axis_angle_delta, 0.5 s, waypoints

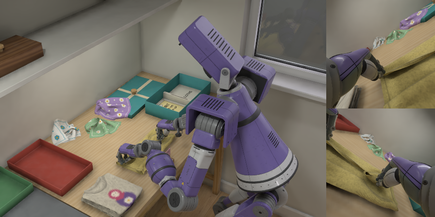R 446 -43 34, 30 0 -95, 95 0 30, 0, tips 15 41 125, 23 52 126, 4 49 126, -13 49 122. L 493 188 33, 30 0 -95, -95 0 -30, 0, tips 12 -44 123, 22 -49 125, 3 -52 127, -13 -50 122. Base. Camera -424 1304 1281, 44 -70 -55, -85 -53 0

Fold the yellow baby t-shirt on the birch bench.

right position: -1.1 0.1 0.0; rotation: 0.10 1.00 0.01 2.6; gripper: 3.2; thumb: 0.0 -1.7 -0.1; index: -0.1 1.8 -0.1; middle: -0.1 2.1 0.0; ring: 0.0 2.0 0.0
left position: -0.9 -0.1 -0.1; rotation: -0.09 1.00 -0.02 1.8; gripper: 3.2; thumb: 0.3 2.0 0.1; index: -0.1 -2.0 0.0; middle: 0.1 -1.9 -0.2; ring: 0.0 -2.0 0.0
base: 0.0 0.0 0.0
